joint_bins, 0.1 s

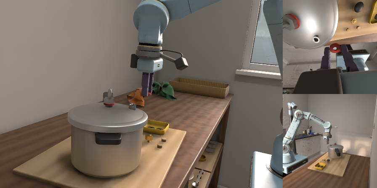R joints -32 21 -2 98 -20 72 4, 476 248 203, 1 0 -100, 11 -99 0, 27. Torso joints 487. Camera 220 852 335, 40 -89 -21, -90 -42 8

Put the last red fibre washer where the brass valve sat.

125 133 129 118 126 134 130 75 128
